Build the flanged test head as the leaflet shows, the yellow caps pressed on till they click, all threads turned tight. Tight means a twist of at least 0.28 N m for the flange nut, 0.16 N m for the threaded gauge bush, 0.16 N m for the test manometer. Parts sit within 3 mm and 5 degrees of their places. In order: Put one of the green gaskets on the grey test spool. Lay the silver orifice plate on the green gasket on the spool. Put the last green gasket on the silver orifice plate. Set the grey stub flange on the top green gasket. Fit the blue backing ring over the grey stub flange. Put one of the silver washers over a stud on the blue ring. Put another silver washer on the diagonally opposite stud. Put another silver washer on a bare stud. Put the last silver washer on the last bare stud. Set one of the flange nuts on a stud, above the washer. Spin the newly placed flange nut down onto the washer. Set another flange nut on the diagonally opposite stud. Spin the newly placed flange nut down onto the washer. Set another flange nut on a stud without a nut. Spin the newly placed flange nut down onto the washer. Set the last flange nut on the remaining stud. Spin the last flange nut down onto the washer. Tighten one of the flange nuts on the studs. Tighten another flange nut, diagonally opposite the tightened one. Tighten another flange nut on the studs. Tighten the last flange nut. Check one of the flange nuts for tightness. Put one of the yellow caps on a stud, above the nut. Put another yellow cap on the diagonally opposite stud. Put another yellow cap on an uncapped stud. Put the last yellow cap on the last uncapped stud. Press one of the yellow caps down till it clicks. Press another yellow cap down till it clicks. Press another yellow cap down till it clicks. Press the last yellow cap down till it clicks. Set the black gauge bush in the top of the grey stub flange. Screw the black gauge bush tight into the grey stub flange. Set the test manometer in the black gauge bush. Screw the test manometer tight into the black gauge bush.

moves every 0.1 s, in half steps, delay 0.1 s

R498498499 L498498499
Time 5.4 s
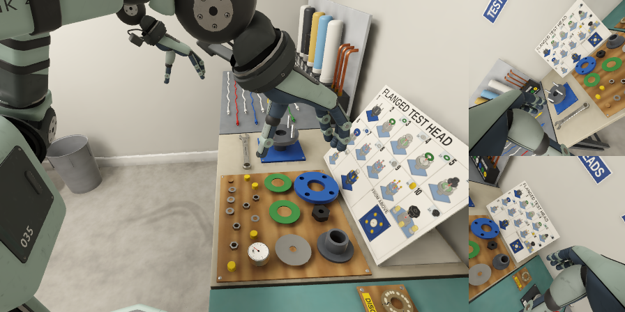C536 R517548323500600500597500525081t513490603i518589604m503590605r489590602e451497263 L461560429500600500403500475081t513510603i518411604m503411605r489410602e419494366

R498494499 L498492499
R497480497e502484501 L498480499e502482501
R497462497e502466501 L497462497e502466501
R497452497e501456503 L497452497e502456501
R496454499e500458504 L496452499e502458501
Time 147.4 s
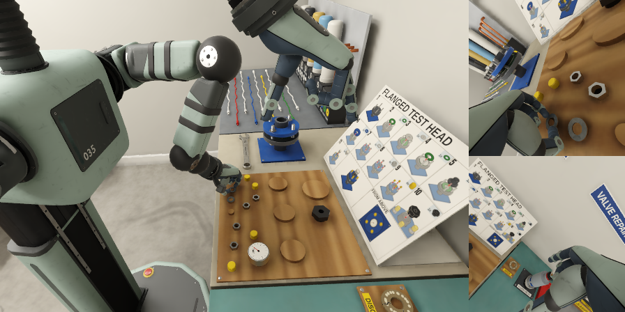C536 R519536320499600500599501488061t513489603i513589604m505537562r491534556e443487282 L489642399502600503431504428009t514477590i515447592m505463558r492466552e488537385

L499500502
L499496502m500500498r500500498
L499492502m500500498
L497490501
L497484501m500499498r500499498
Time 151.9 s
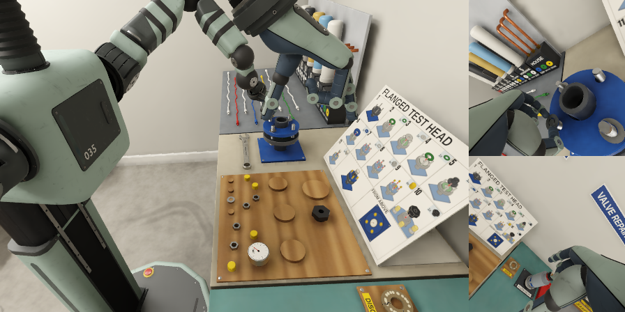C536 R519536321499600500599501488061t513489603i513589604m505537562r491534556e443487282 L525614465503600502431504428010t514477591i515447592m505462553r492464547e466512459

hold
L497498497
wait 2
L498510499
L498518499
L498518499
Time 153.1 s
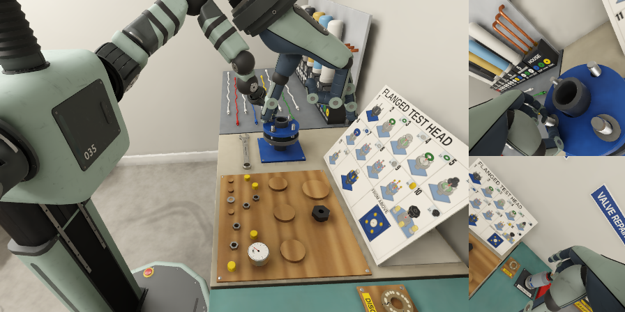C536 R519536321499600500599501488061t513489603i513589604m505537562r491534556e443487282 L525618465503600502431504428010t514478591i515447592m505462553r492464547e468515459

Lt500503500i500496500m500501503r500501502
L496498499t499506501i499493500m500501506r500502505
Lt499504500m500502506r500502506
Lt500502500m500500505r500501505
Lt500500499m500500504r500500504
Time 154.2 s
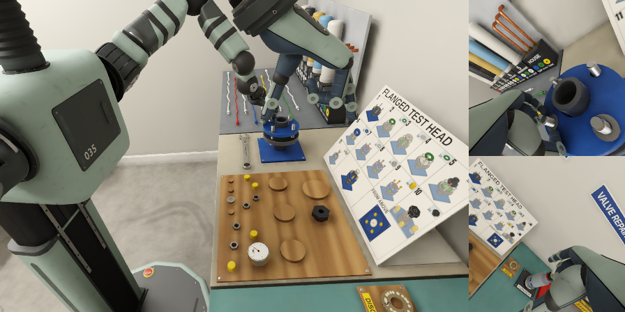C536 R519536321499600500599501488061t513489603i513589604m505537562r491534556e443487282 L525617465503600502431504428018t514482591i514439592m505464562r492466555e467514459

L489430485
L480420468t500501500i500498499
L467440437t500503500i500497499
L455474413
L451502403e536482441
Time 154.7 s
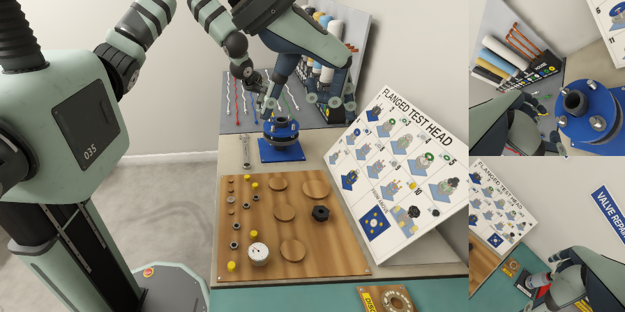C536 R519536321500600500599500488061t513489603i513589604m505537562r491534556e443487282 L519602453503600502430504428022t513485590i514437591m505464562r492466555e463502453

L451518401e550494429
L451530403
L450534405
R496498499 L450538405
L452542405
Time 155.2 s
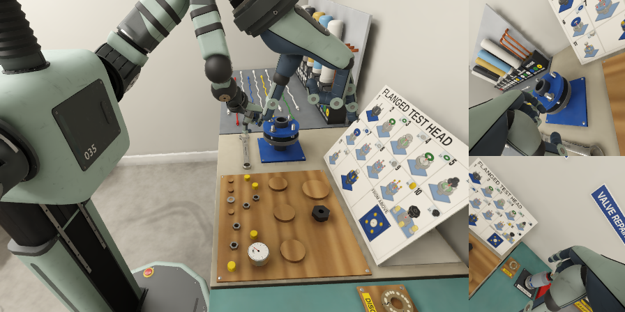C536 R519536321499600500599501488061t513489603i513589604m505537562r491534556e443487282 L507610427503600503430504428023t514485591i514436591m505464562r492466555e478503428

L453544408
L452546410
L452548410e522558382
L456550411500498500500
L458550416
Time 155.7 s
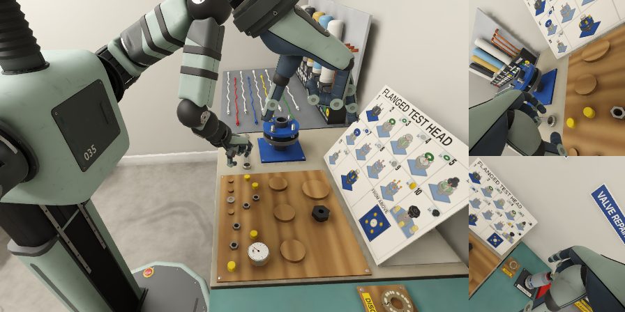C536 R519536320499600500599501488061t513489603i513589604m505537562r491534556e443487282 L495622402503600503431504428023t514485591i514436591m505464562r492466555e486516395

L460550422
L469542442
L480532464
L491516484
hold
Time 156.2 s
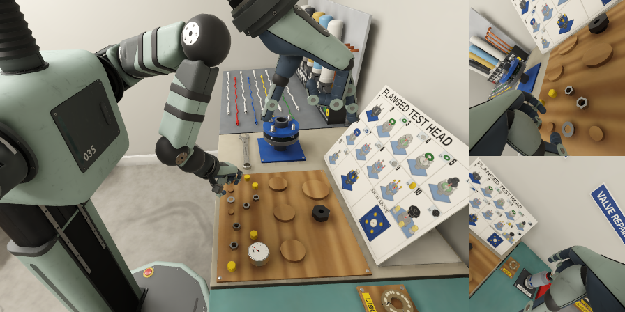C536 R519536320499600500599501488061t513489603i513589604m505537562r491534556e443487282 L488632388503600503431504428023t514485591i514436591m505464562r492466555e483528379

hold
hold
L497498501
hold
L497508501
L499522504
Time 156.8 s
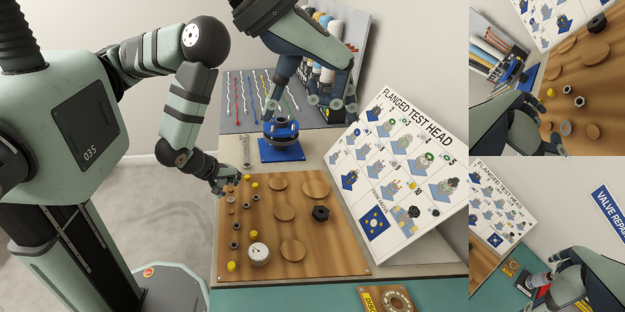C536 R519536320499600500599501488061t513489603i513589604m505537562r491534556e443487282 L488632388503600503431504428023t514485591i514436591m505464562r492466555e484528379

L499532504
L497532501
L497530501
L497526501
L497518501
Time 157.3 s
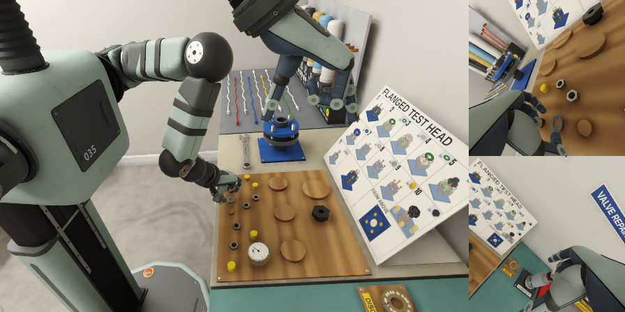C536 R519536320499600500599501488061t513489603i513589604m505537562r491534556e443487282 L488640389503600503431504428023t514485591i514436591m505464562r492466555e484536377

hold
hold
Lt500498500i500501500
Lt500495500i500505500
hold
Li500505501
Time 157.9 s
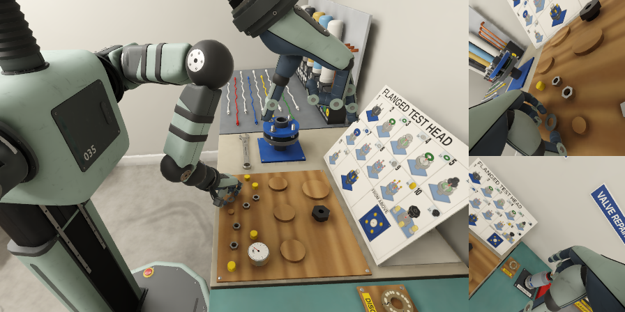C536 R519536320499600500599501488061t513489603i513589604m505537562r491534556e443487282 L488642388503600503431504428017t514482591i514440591m505464562r492466555e484537376

Lt500497500i500504501
Li501505500
Lt501498500i501505500
Lt501498500i501505500
Lt501497500i501505500
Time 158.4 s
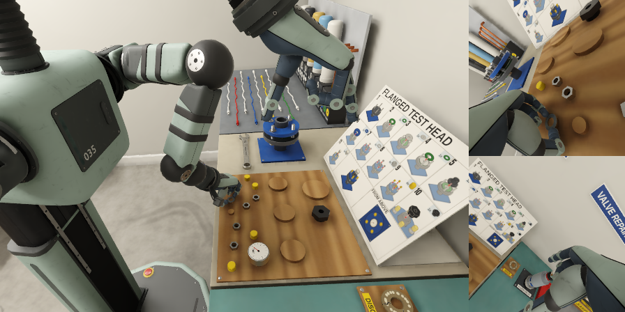C536 R519536320499600500599501488061t513489603i513589604m505537562r491534556e443487282 L488642389503600503431504428011t514479591i515446592m505464562r492466555e484537376

Lt500500499i500501499
Lt500497499i500503498m500500498r500500498
Lm500500497
Lt500496499i500504499r500500497
Lm500500497
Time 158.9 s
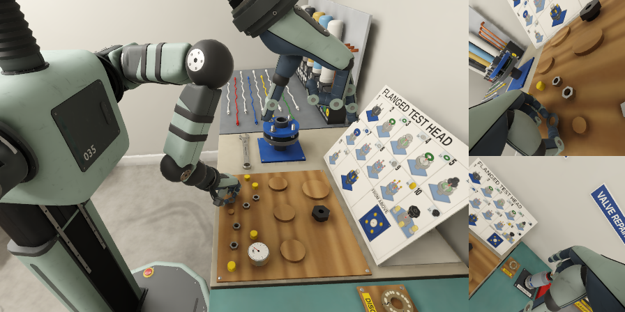C536 R519536320499600500599501488061t513489603i513589604m505537562r491534556e443487282 L488642388503600503431504428009t514477590i515447591m505464559r492466553e484537376

Lm500500497r500500498
Li501505498r500500498
L499502502m500500498
hold
L499498502m500499499r500499499
L499494502
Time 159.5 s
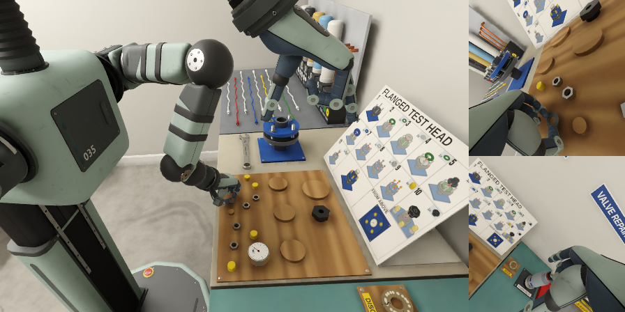C536 R519536320499600500599501488061t513489603i513589604m505537562r491534556e443487282 L488642388503600503431504428008t514476590i515447592m505464556r492466551e484537377

L497490501
L497486501
L499476504
L503462508
L517444522e507444542
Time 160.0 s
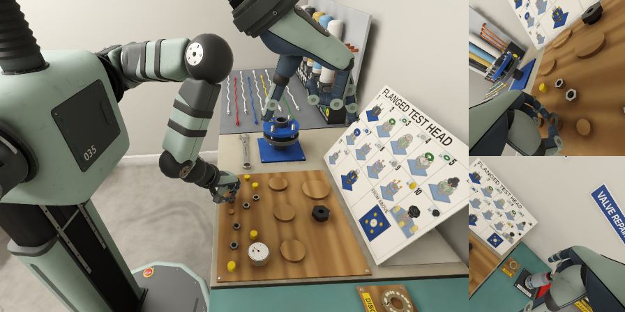C536 R519536320499600500599501488061t513489603i513589604m505537562r491534556e443487282 L488638389503600503431504428009t514476591i515447592m505463556r492465550e484531378

L533432537e510428566
L546432553
L553438562
L559444567
L561448568
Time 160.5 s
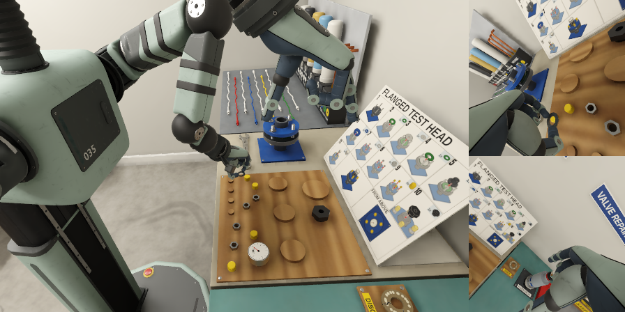C536 R519536320499600500599501488061t513489603i513589604m505537562r491534556e443487282 L499621401503600502431504428009t514476591i515447592m505463556r492465550e485513400

L563452568
L563456568
L565458569
L566462572
L568466572e480494582
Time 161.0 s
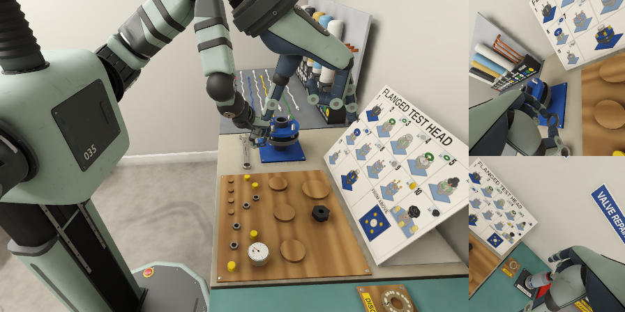C536 R519536320499600500599501488061t513489603i513589604m505537562r491534556e443487282 L517609420503600502431504428009t514476591i515447592m505463556r492465550e479503424

L568470572e483502571
L569478575e487506555
L568486572
L563504568
L556520559
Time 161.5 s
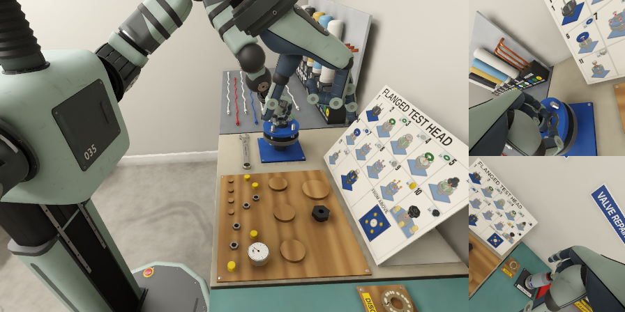C536 R519536321499600500599501488061t513489603i513589604m505537562r491534556e443487282 L535604440503600502431503428009t514476591i515447592m505463556r492465550e477506438

L536532538
L516534519
L503520503
hold
hold
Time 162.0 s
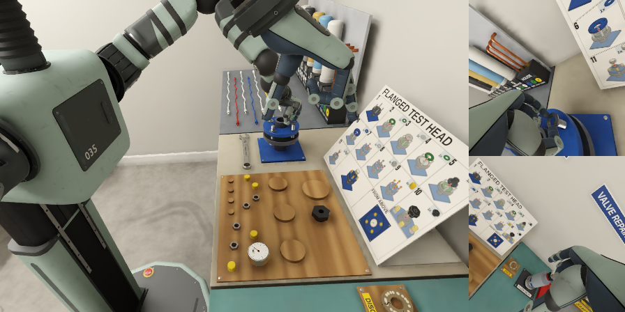C536 R519536321499600500599501488061t513489603i513589604m505537562r491534556e443487282 L542611448502600503431504428009t514476591i515447592m505463556r492465550e480512440

hold
L499504497
L499508497
L498508499500502500500
hold
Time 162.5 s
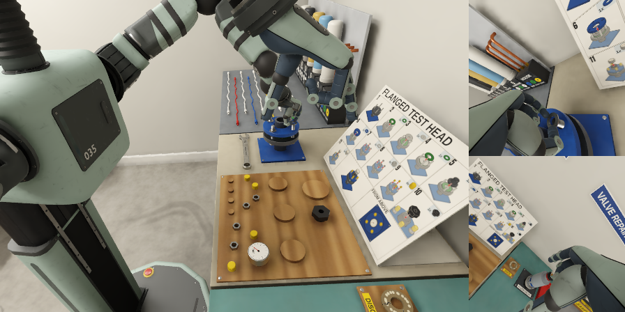C536 R519536321499600500599501488061t513489603i513589604m505537562r491534556e443487282 L542612447503600503431504428009t514476591i515447592m505463556r492465550e480513439

L497500501
L497500501
L497500503
hold
L499500502
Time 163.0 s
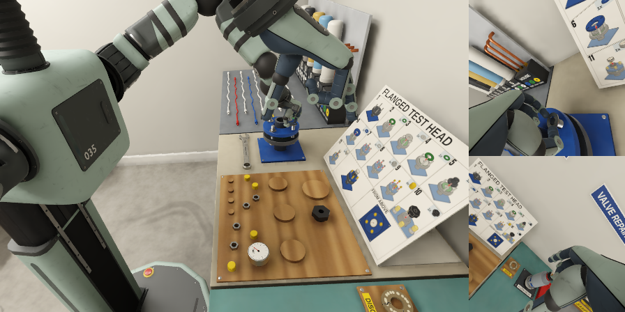C536 R519536321499600500599501488061t513489603i513589604m505537562r491534556e443487282 L542613448503600503430504428009t514476591i515447592m505463556r492465550e480513440

hold
L498500499
L496500499
L496500499
L498502499
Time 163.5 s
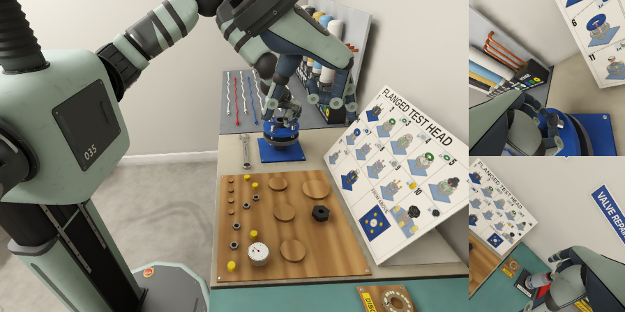C536 R519536321499600500599501488061t513489603i513589604m505537562r491534556e443487282 L542613448503600503430504428009t514476591i515447592m505463556r492465550e481513440

hold
hold
L497500497
hold
hold
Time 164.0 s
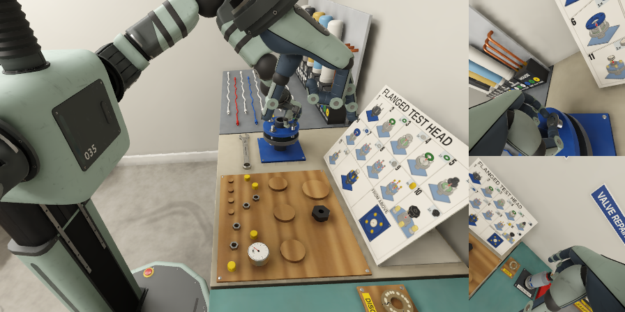C536 R519536321499600500599501488061t513489603i513589604m505537562r491534556e443487282 L542614448503600503430504428009t514476590i515447592m505463556r492465550e481514440

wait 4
L497498497
hold
hold
L497508497
L497518497
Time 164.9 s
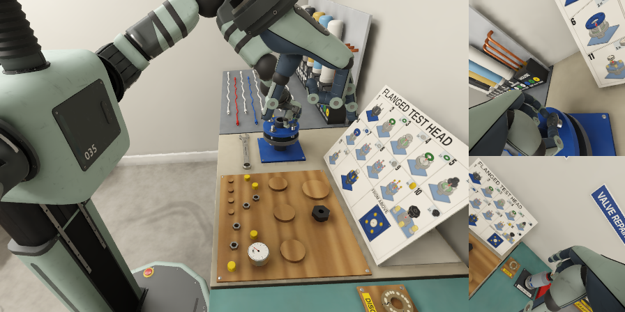C536 R519536321499600500599501488061t513489603i513589604m505537562r491534556e443487282 L542614448503600503430504428009t514476590i515447592m505463556r492465550e481514440

L497518497t499499499r500499499
L497512497i501504498
Lt500499500i500501500r499500500
Lt501500500i500499500r500501501
Lt501501500
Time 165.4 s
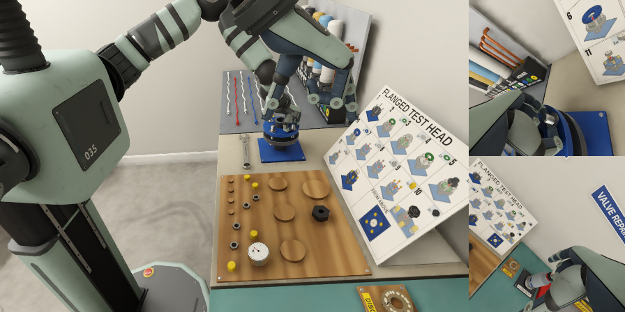C536 R519536321499600500599501488061t513489603i513589604m505537562r491534556e443487282 L542618448503600503430504428009t514476590i515446592m505463556r491465549e482516439

Lt500502500i500499500
Lt500502500i500499500
Lt499504500i499497499
Lt499506500i499494499m500500502r500500501
Lt499504500m500501504r500500502
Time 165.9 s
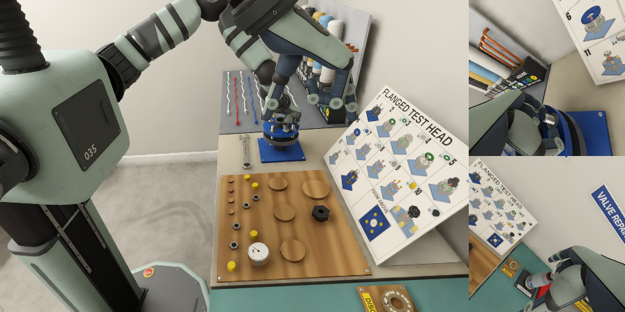C536 R519536321499600500599501488061t513489603i513589604m505537562r491534556e443487282 L542618448503600503430504428013t514479590i514444592m505463556r492465550e482516439

Lt500502500m500500505r500500503
Lm500500504r500500503
Lm500500503r500500504
Lr500500504
Lr500500504
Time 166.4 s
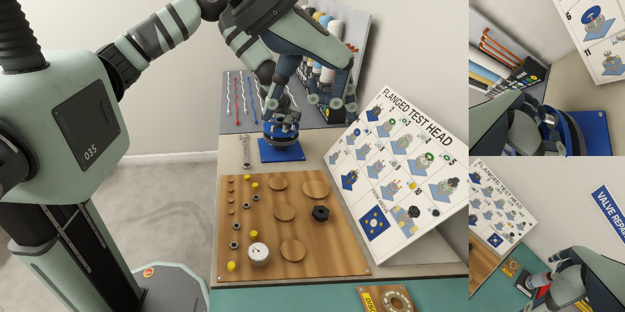C536 R519536321499600500599501488061t513489603i513589604m505537562r491534556e443487282 L542618448503600503430504428018t514482590i514439591m505463561r492466554e482516439

Lm500500501r500501504
Lr500501501
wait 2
L499500502
Lr499500499
hold
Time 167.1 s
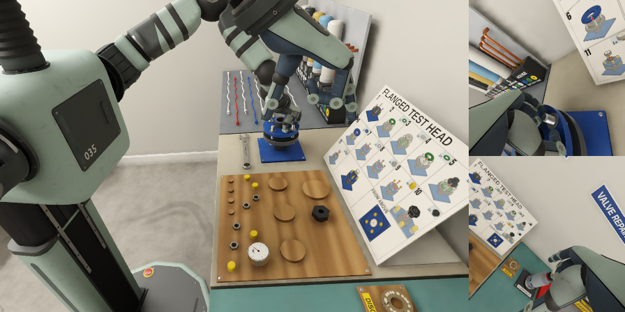C536 R519536321499600500599501488061t513489603i513589604m505537562r491534556e443487282 L542618448503600503430504428018t514482590i514439591m505463562r492467557e482516439

Lr500500499
hold
L496490499
L496478499
L498466499
L498456499
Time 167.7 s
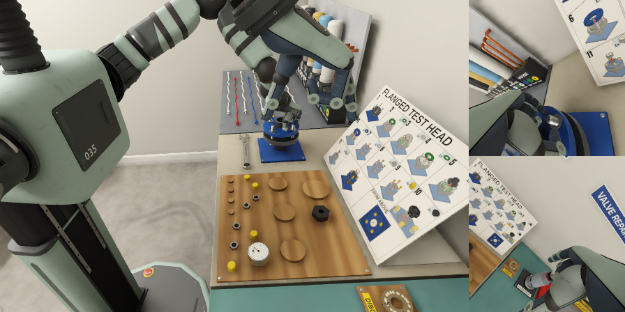C536 R519536321499600500599501488061t513489603i513589604m505537562r491534556e443487282 L542614448503600503430504428018t514482590i514439591m505463562r492467556e481514440

L498454499
L496460499
L496474499
hold
hold
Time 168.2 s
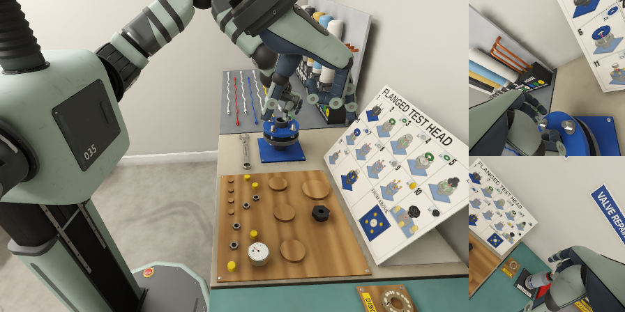C536 R519536321499600500599501488061t513489603i513589604m505537562r491534556e443487282 L542606448503600503430504428018t514482590i514439591m505463562r492467556e478509440

hold
Lt500500501i500499502
L498498499t501504507i499493508
Lt501514513i498483513
Lt500524512i499478510
Lt499524507i500481505
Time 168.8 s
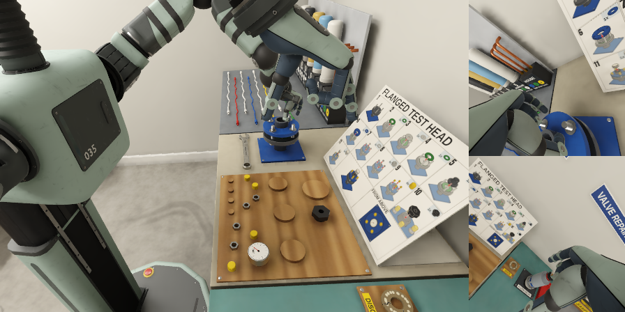C536 R519536321499600500599501488061t513489603i513589604m505537562r491534556e443487282 L542606448503600503430504428038t514494602i512423604m505463562r492467556e478509440

Lt499515501
Lt499506499i501495499
Lt499502499
hold
hold
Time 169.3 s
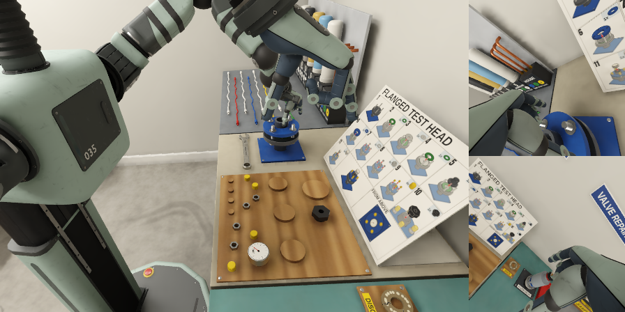C536 R519536321499600500599501488061t513489603i513589604m505537562r491534556e443487282 L542606448503600503430504428058t513510603i513415605m505463562r492467556e478509440

Lt500501500
L495496496t500493501i500502500
L489486485t500489501i500505500
L480478470t500486501i500508500
L464482445500502500500t500488500i500508499
L449496422t500489500
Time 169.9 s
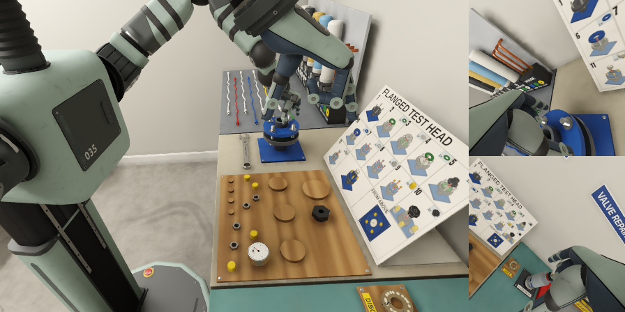C536 R519536321499600500599501488061t513489603i513589604m505537562r491534556e443487282 L538604441503600502430504429040t513497604i513424606m505463562r492467556e476505438

L443508410499502502500t500488500i500505499e510492459
L442518408499502502500t500494500i500507500
L441524410499504502500t500496500i500509500
L441528410t500498500i500505500
L441528410497502501500t500498500i500505500
